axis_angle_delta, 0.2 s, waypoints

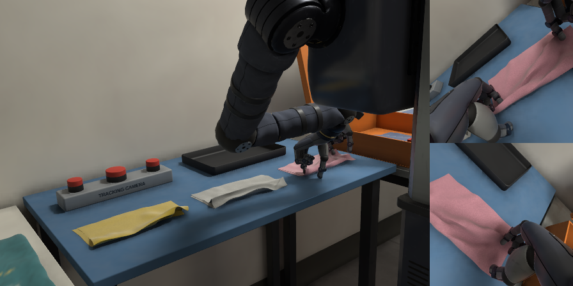R 408 -312 31, -29 -1 -96, 93 22 -28, 26, tips 15 21 125, 14 80 126, 6 43 74, -10 40 66, -22 39 60. L 350 -124 16, 1 0 -100, -99 -11 -1, 22, tips 15 -21 124, 15 -73 125, 6 -43 74, -10 -41 66, -21 -39 60. Base. Camera -506 734 441, 82 -51 -26, -54 -84 -6

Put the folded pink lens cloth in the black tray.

right position: -1.0 -0.4 0.2; rotation: 0.00 -1.00 0.00 3.5; gripper: 2.4; thumb: 0.0 0.0 0.0; index: 0.1 -0.5 0.0; middle: 0.0 0.0 0.0; ring: 0.0 0.0 0.0; little: 0.1 0.0 0.0
left position: -0.1 0.0 -0.2; rotation: 0.19 0.97 -0.14 0.4; gripper: 2.1; thumb: 0.0 0.0 0.0; index: 0.0 0.2 0.0; middle: -0.1 0.0 0.0; ring: 0.0 0.0 -0.1; little: 0.0 0.0 0.0
base: 0.0 0.0 0.0
